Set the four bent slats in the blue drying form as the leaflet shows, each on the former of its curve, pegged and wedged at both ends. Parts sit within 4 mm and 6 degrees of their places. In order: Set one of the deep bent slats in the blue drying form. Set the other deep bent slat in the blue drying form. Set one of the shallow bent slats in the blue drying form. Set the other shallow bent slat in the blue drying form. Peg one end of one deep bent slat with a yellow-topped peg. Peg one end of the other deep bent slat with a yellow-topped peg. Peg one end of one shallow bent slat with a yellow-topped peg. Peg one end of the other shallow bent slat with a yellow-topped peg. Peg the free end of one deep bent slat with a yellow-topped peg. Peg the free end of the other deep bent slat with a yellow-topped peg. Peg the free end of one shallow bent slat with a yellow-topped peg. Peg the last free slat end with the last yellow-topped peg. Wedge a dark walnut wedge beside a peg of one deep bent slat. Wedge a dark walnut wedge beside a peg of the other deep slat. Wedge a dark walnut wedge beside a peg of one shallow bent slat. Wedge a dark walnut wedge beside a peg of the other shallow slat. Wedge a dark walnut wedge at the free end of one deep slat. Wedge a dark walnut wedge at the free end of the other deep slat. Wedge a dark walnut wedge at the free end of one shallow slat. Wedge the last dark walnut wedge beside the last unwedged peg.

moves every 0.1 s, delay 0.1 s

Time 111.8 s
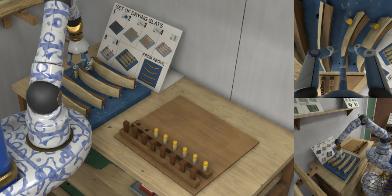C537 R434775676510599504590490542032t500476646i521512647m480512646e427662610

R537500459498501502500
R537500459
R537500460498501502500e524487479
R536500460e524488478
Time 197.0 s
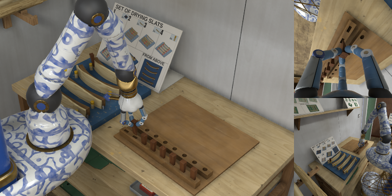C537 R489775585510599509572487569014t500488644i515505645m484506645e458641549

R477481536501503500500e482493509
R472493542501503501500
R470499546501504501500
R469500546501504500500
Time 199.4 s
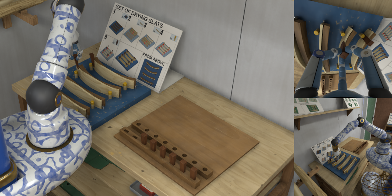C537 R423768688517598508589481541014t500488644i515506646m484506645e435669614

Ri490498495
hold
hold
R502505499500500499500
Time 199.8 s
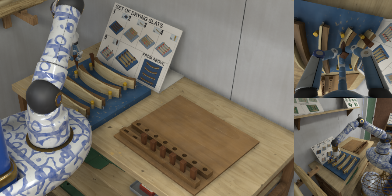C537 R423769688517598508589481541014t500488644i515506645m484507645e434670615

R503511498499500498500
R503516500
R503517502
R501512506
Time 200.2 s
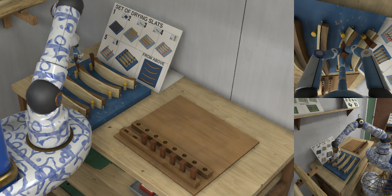C537 R424772688519598508589480541014t500488644i515506645m484507645e434672616

R498506509
R495502510t500501499
R495501509
hold
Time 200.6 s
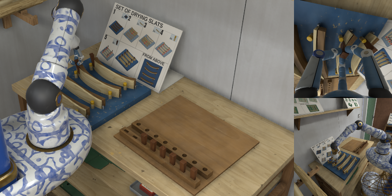C537 R423777691519598507589480541014t500488644i515506645m484507645e433676619

hold
R500500500
hold
hold
R500501500
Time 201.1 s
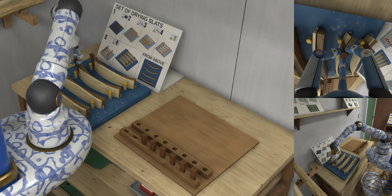C537 R422777693519598508589480541014t500488643i515506645m484507645e432677620

R500502500i492499497m508499497
R500502500t500501500i497500499m503500499
Rt500499500i501500500m499500500
Rt500498500i501501500m499501500
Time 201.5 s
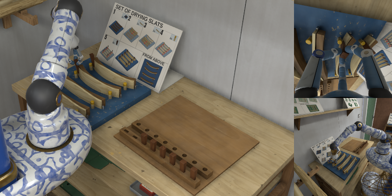C537 R422778693519598508589480541015t500488644i516506645m483507645e432678620

Rt500497500i501501500m499501500
Rt500497500i502501500m498501500
Rt500494501i504503500m496503500
Rt500492502i504504501m496504501
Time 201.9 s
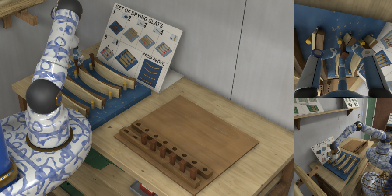C537 R422778693519598508589480541020t500485644i518507646m481508646e432678620

Rt500492502i504505501m498504501
Rt500494502m499503501
R500499500
R500493500
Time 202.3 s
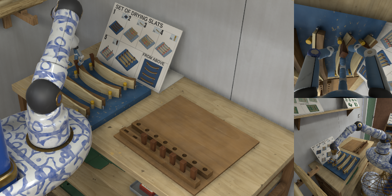C537 R422778693519598508589480541033t500476646i522512646m479512647e432678620

R500485498e505493495
R505480489t500499500
R513480479499499501500
R521486468499497501500
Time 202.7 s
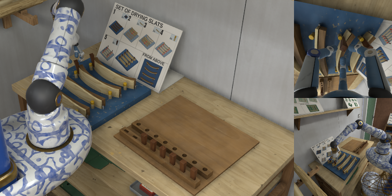C537 R424772690519598508589480542034t500475646i522512647m478512647e434674617

R527494460499496501500
R530499455499496501500
R530500455499496502500
R530500455498496502500
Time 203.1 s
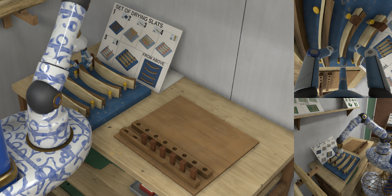C537 R433769675517598508587481546034t500475646i522512647m478512647e441661606

R531500455498497501500e518481469
R531500455498497501500e517482469
R531499455498496501500e514483468
R531500455498496501500e511484468
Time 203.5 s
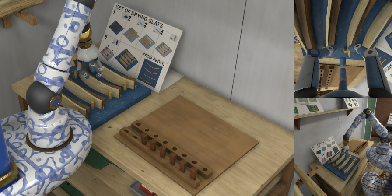C537 R447769654514599507584484551034t500474646i522512647m478512647e448652592

R531500455499496501500e510486468
R531500455499496501500
R531500455498497501500
R531500455498497501500
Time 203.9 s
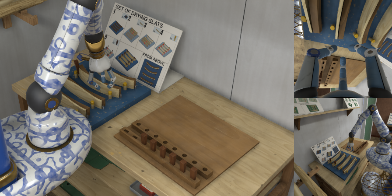C537 R458769636512599507582486556034t500474646i522512647m478512647e452646578

R531500456498496501500
R531500455499496501500
R532500455499496501500
R531500455498497501500e508497468
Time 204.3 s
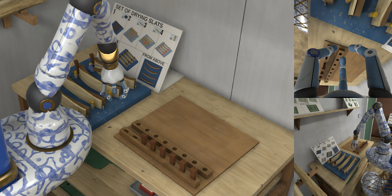C537 R473769615509599506579489561034t500474646i522512647m478512647e454642565

R531499455498497501500
R532499454498496501500
R531500454499496501500
R531501455499496500500
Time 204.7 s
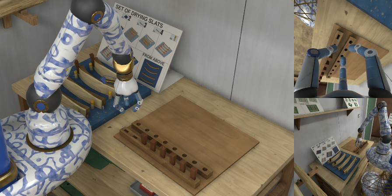C537 R484769598507600505576492565034t500474646i522512647m478512647e457641552

R530503456498497500500
R525514463498497500500
R519527472499498501500
R511528486e524516498
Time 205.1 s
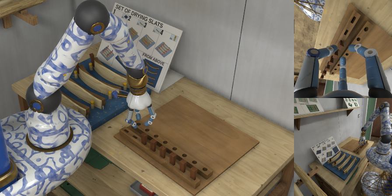C537 R496774578505600504572494569034t500474646i522512647m478512647e461643541

R504521496e517511505
R499511500e508505506
Re502501504
hold
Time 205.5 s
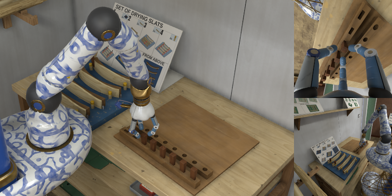C537 R498781576504600504572494569034t500474646i522512647m478512647e469649541

hold
hold
R500505500
R500511500500501500500
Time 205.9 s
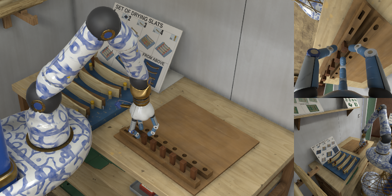C537 R498781576504600504572494569034t500474646i522512647m478512647e469648541

R500513501
R500512501500501501500
R499508500
hold
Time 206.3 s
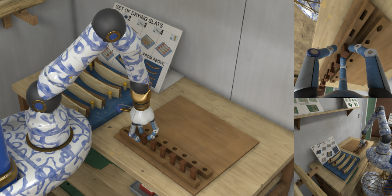C537 R498786576503600504573495568034t500474646i522512647m478512647e473651544

R500500500
Rt500502500i497499500m502499500
Rt500508500i493496500m507496500
Rt500511500i490495500m510494500
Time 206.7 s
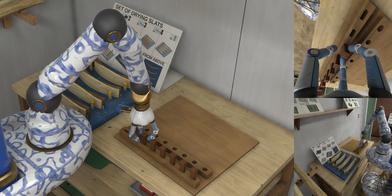C537 R498787576503600504573495568032t500476646i521512647m479512647e473652544

Rt500502499i496498498m504498498
Rt500504498i493496496m507496496
Rt500505497i489495494m511495494
hold
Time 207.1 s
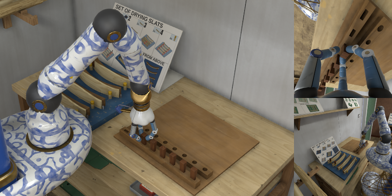C537 R498787576503600504573495568019t500483645i516508645m484508646e473652544

hold
hold
hold
R500498500
R500491500
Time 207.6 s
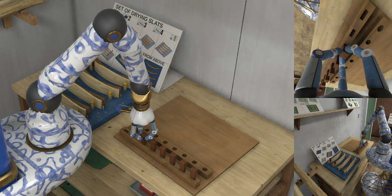C537 R498787576503600504573495568015t500487644i516506645m484506645e473652544

R500482500
R500466500
R497455502
R487458512500501499500
